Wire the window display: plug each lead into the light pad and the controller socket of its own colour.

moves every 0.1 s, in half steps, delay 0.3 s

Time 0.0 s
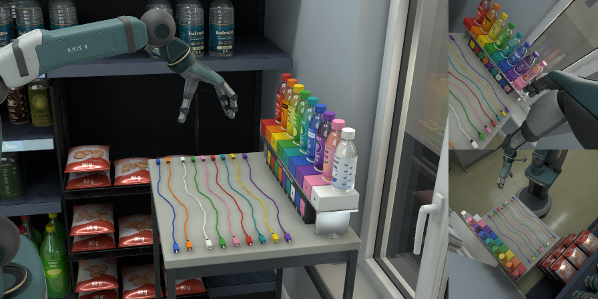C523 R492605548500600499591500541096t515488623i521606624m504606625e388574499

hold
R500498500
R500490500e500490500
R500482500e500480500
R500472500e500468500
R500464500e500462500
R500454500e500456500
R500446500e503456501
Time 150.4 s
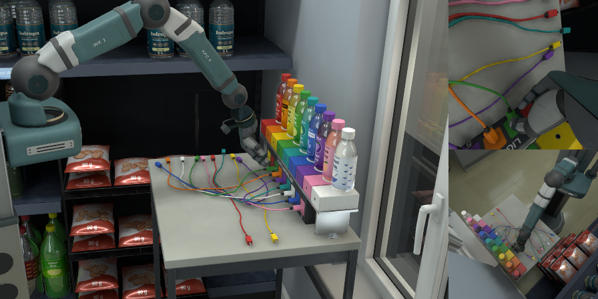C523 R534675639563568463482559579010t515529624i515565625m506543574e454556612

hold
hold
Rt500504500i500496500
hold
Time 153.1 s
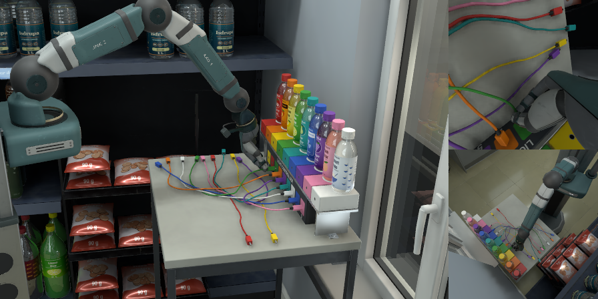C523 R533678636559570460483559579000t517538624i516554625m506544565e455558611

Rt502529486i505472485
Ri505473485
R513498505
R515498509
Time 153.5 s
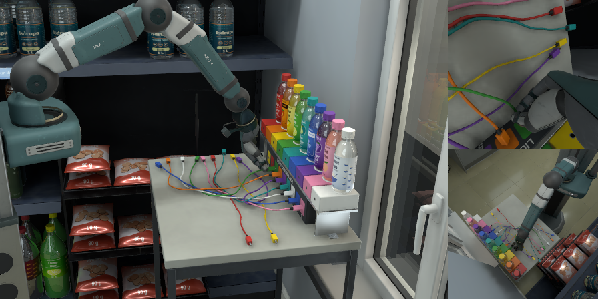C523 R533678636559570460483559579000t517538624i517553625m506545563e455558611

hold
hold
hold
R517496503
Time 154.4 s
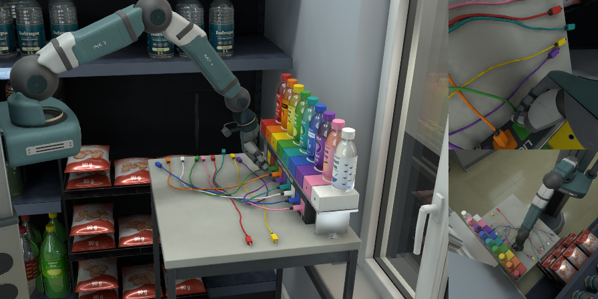C523 R534678636558571460483559579000t518538624i517553625m506545563e455559612

R506500499
R498500496t500520491i503481490m500500502
R498500496t498504498i500498498m500499504
R497498499t498492500i498510500m500499509
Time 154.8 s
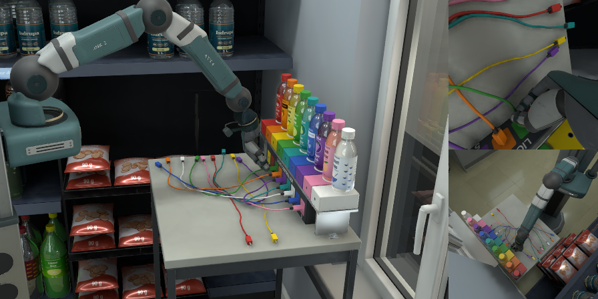C523 R535678637559571460483559579000t518538624i517553625m506545563e456559612

R487484506500498500500t498490501i498511501m500499506
R474470509502498499500t499489501i498511501
R464464488504508498500t499494501i499505501m500500502
R462466458506518499500t500499500i500501500m500500502
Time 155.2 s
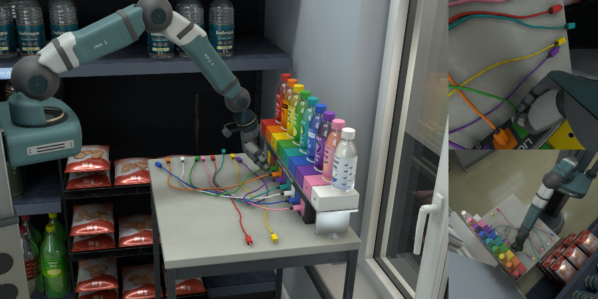C523 R534678636559570461483559579000t516536623i516558624m506544569e455558611

R467472431511528500500m500500502
R473478420511534500500m500500502
R482486419513536499500m500500502
R489490422513538499500
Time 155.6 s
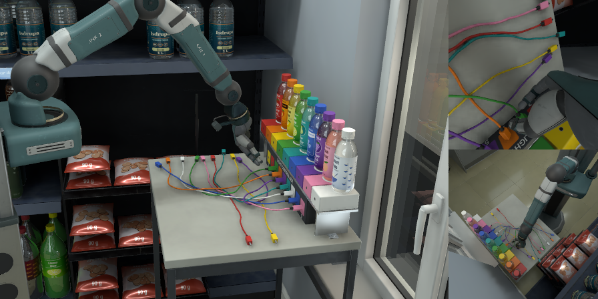C523 R527671632557571459489556582011t515528624i515565626m506544572e451550609

R493494424513538499500
R496494427513536499500
R496496427512536497500
R499498428514536496500
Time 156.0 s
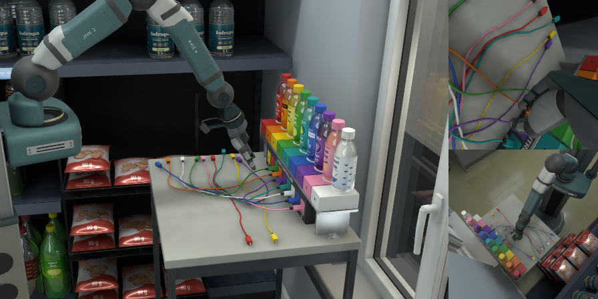C523 R523668616546575452512548587010t515529624i515565625m507543574e449543602

R497498429514538496500
R499498428514536496500
R500498430514536496500
R500500430514536496500
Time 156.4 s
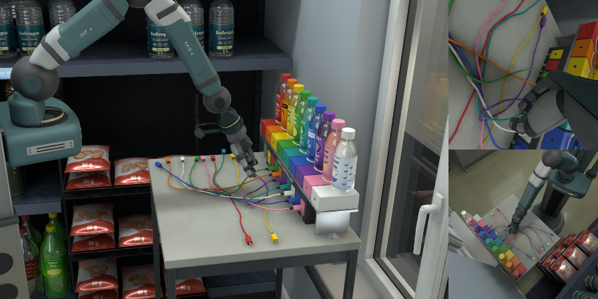C523 R522667603536578449533541585010t515529624i515565625m507543574e448540594

R500500430514536496500
R499498428514536496500
R499500428513536494500
R497502429513536494500
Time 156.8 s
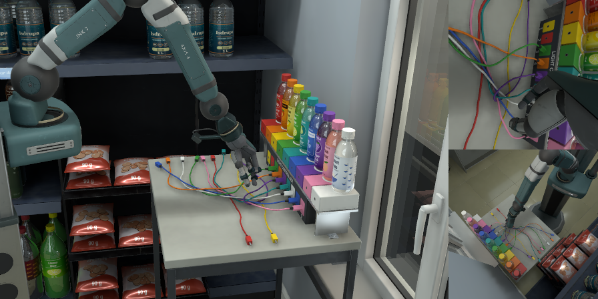C523 R521667588524583449558530576010t515529624i515565625m507543574e448539587

R498502431513534494500
R498502431513534494500
R499504433512534493500
R498506435512532493500
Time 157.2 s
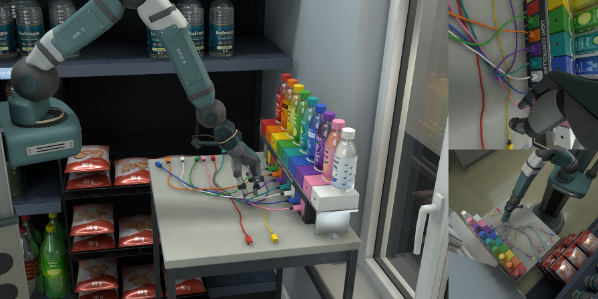C523 R520668574514587453576521561010t515529624i515565625m507543574e449538580

R497508438512530493500
R495512439510530493500
R494522442510528493500
R495532443510526493500
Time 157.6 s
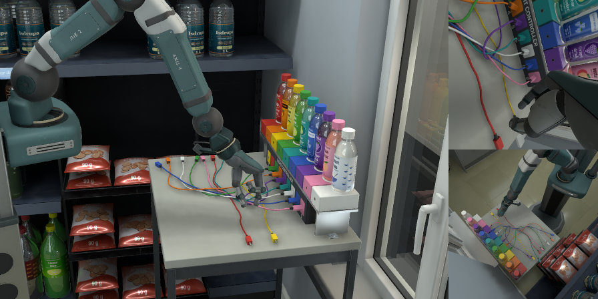C523 R520669561508591458589512543010t515529624i515565625m507543574e449539574

R494532452508522494500
R497524464505516496500
R498512481504508498500
hold
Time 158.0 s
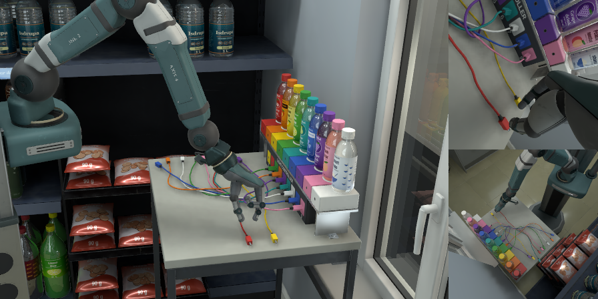C523 R519674550504593464596505526010t515529624i515565625m507543574e451542567

R499500498500500500500
hold
R500502500
R501518502
R503534501497498499500
R503540501
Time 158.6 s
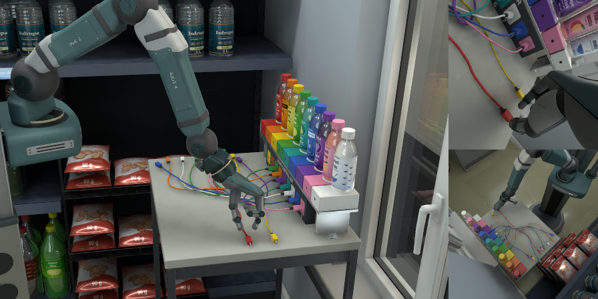C523 R518676547504594466598504521010t515529624i515565625m507543574e452545564

R503534501
R500520500500500500500
R500508500
hold
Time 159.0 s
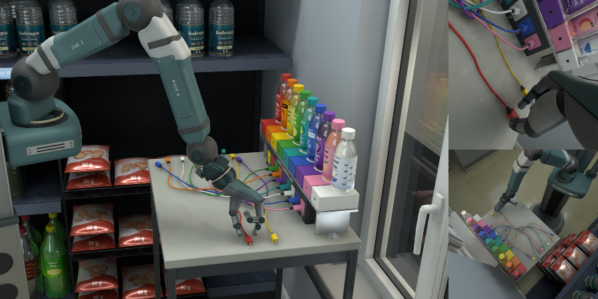C523 R519682547504594465598503522010t515529624i515565625m507543574e455549564

Rt500504500i500495500
hold
Rt500504500
Rt500504500i501494500
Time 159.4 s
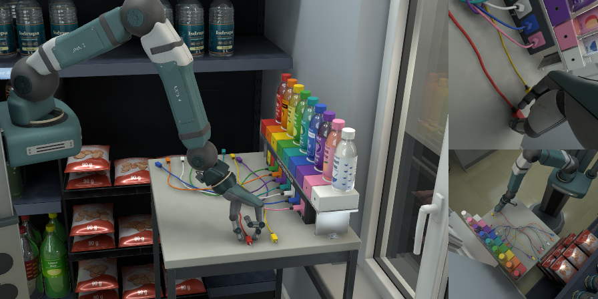C523 R519684547505594465598503522010t515529624i515565625m507543574e456551563

Rt500504500i501494500
Rt500504500i501494500
Rt500503499i501495498
Rt501510496i502488495m500500498
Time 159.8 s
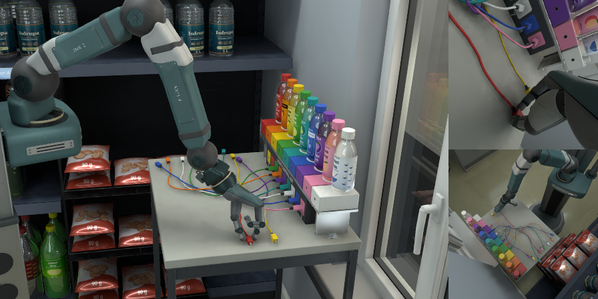C523 R519684547505594465598503522003t515534624i515560626m507543574e456551563

Rt502517493i503482492m500500497
Rt502519493i503481492
R497488503499498503500m500500497
R496466511495492504500m500500497
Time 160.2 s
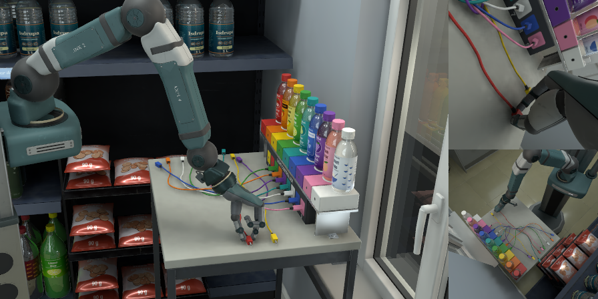C523 R519684547505594465598503522001t515534624i516558625m507544573e456551563

R496438521492484508500t502515495i503484494m500500497
R492420536490476511500t501509497i502490497m500500497
R486420552489470514500i502491497m500500497
R480436564489466514500m500500497
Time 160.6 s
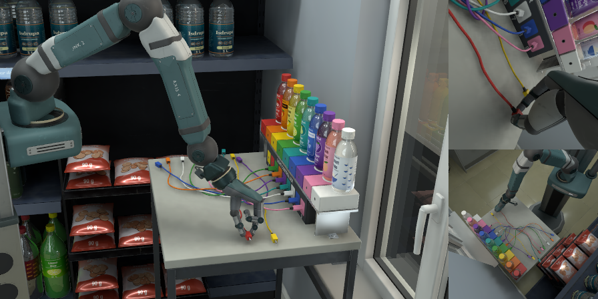C523 R518681548504593464597505524000t515535624i516557625m507544570e455549564

R477454571488464512500t501511497i501489496m500500497
R474464575488462512500t502513496i502487495m500500497
R473470578488462512500t501511497i501489496
R473476578488462512500t501509497i501491497m500501498
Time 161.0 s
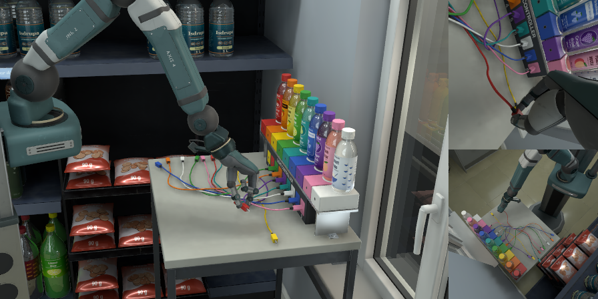C523 R515665559505590457588517544001t515535624i517558625m507544566e446536571

R473480578490462511500t501508498i501492498
R473482578490464511500
R473480578489462509500
R473482578489462509500i501491497
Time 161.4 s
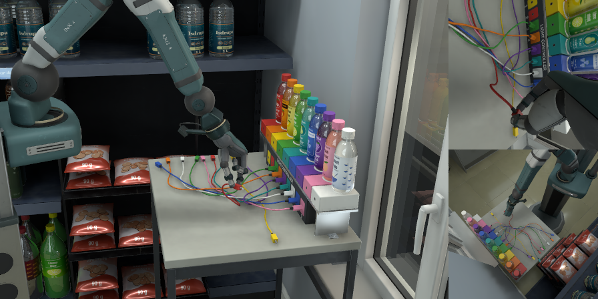C523 R510659574511586451572528564001t515535624i516558625m507545563e440530579

R477486576491462509500
R479490577491462509500
R483492580490462507500
R488494582490462507500
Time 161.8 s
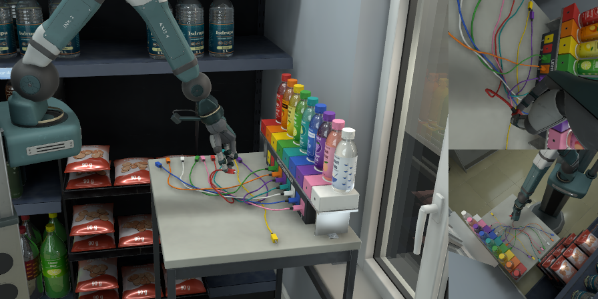C523 R504655589519583448550538578002t515535624i516558626m507545563e435526586

R493502584490462507500
R499510588490460507500
R512520591490462507500t502510497i502490497
R525530596492464506500t502512496i502488496
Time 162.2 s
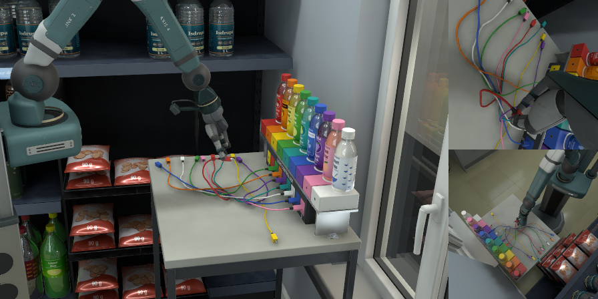C523 R502654604529581448525545585002t515534624i516558626m507545563e433525592

R539542599492466506500t502514495i502486494
R548552595493470503500t502516494i502484493
R552552584495476502500t502518494i503482493
R549548572496482502500t502518493i503482492
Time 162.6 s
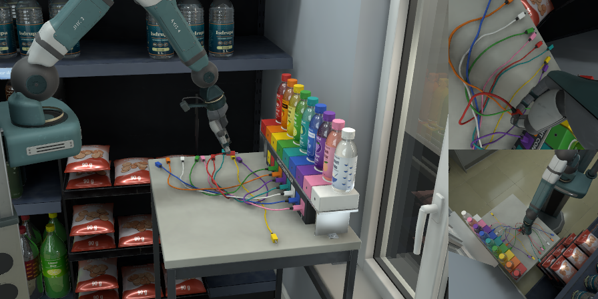C523 R506658623539579452500552585001t515535624i516558626m507545563e437531601

R546540559498486501500
R539534544497490499500
R541528532500494500500
R543526523
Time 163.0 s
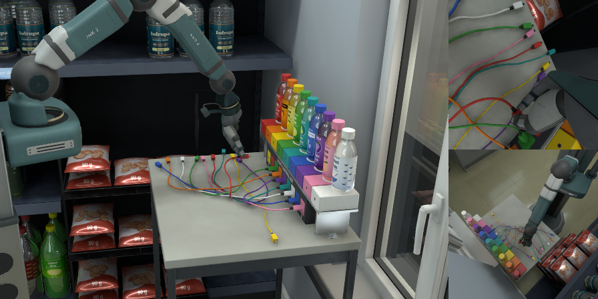C523 R517669639544578455485555582001t515535624i516557625m507545563e446545612

R547524517500500500500
R542522512
R532516508
hold
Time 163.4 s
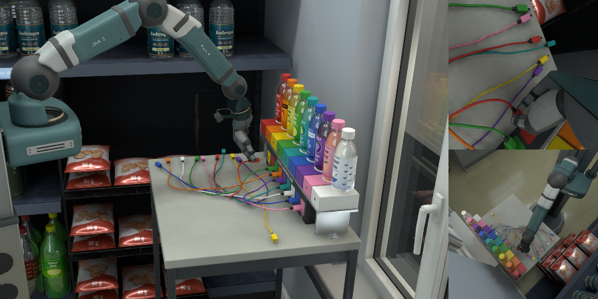C523 R525675645545577456482556581001t515536624i516558625m507545563e452556616

Rt503515495i503485494
Rt502509497i502490497
Rt501507498i501492498
Rt501507498
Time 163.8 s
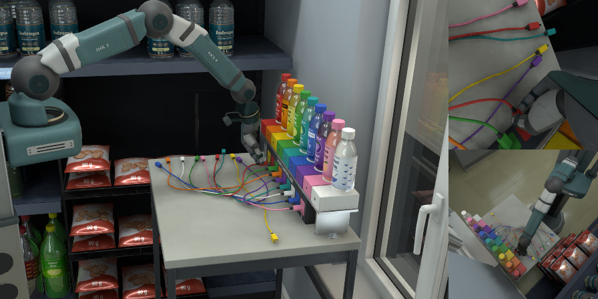C523 R531677646545577456482556581001t515535624i516557625m507545563e455563617

R503500501500502500500
R508500503501504502500
R511500504501506502500
R512500503
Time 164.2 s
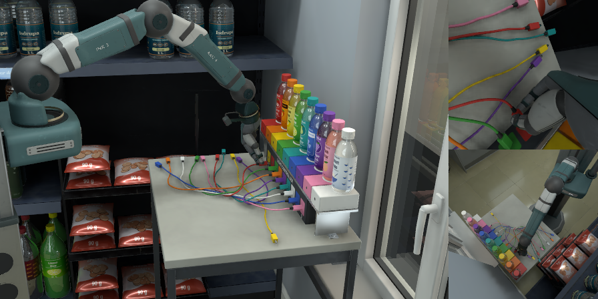C523 R531677646545577456483556581002t515535624i516558626m507545563e455563617

R512500501500502500500
R512500501500502500500
R510500502
Rt501509498i501491497
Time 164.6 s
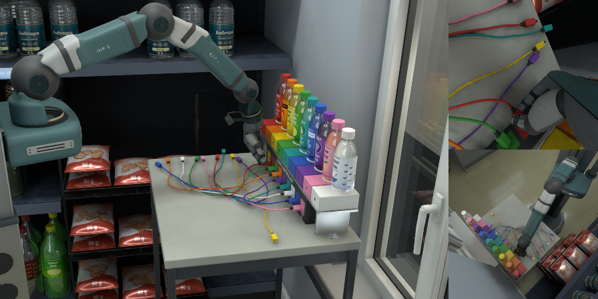C523 R533677647543578455484556581002t515535624i516558626m507545563e456565617

Rt501511497i502489496
Rt500513496i502487495
Rt501515495i503485494
Rt501520493i503480492
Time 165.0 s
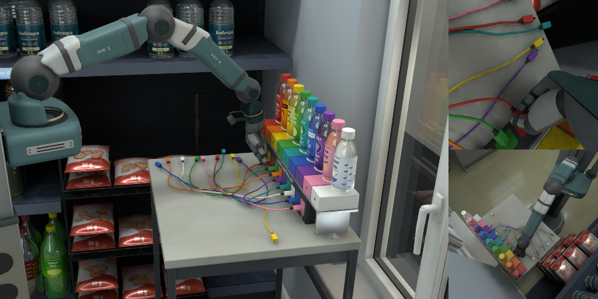C523 R534677647543578454485556582002t516535624i516558626m507545563e456566617

R504500500499498503500t503530486i506471485
R506498499496498506500t503531485i506470484
R507498501t503532485i507469484
R509500500t503531485
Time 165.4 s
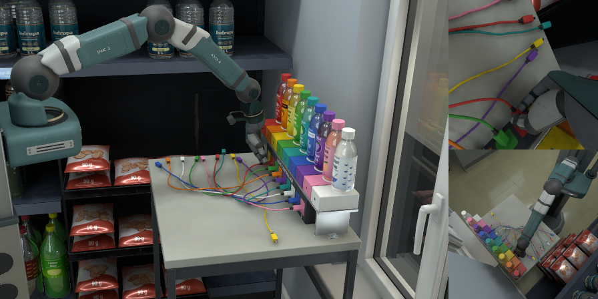C523 R534677647543578454485556582001t516535624i516557625m507545563e456566617

R512500501
R515498500
R518498501
R520498500
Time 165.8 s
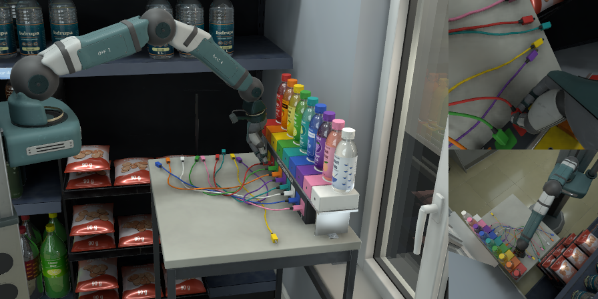C523 R534677647541579453482557580000t517536624i516557625m507545563e457568617

R520498500503502497500
R522498499506504493500t501530486i507468483
R520498500
hold
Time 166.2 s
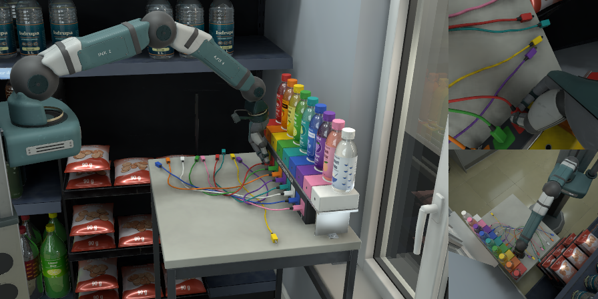C523 R536677648540579453482557580000t518537624i516558625m507545563e457570617

hold
R508500499t499516494i503483493
R499502498t499500500i500499500
R497502499501500497500t500498500i500502500
R496498500t500496500i499504500
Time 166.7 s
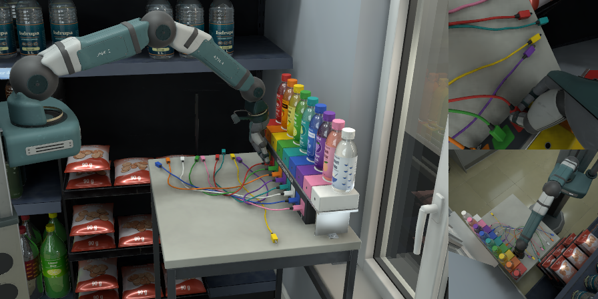C523 R536677648541578454485556581000t520537624i516558625m507545563e457570617

R487484506501498497500t499495500i499506499m500500502
R473470508t497494500m500497504
R460464485504506498500t497496501m500500505
R455468452505516498500i500501500m500498506
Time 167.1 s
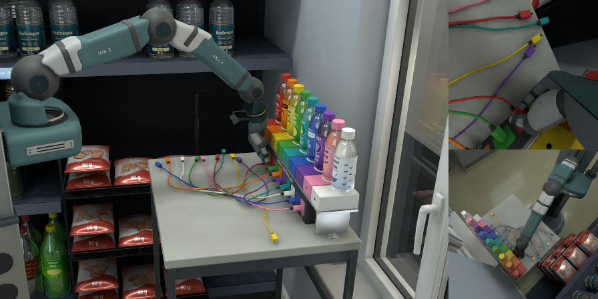C523 R536677648542578454485556582004t519534624i516561626m507545563e457568617

R458474425507526497500t498500500m499500507
R464480409509532496500
R478488407509536496500i500499500m499501504
R493492409511538495500
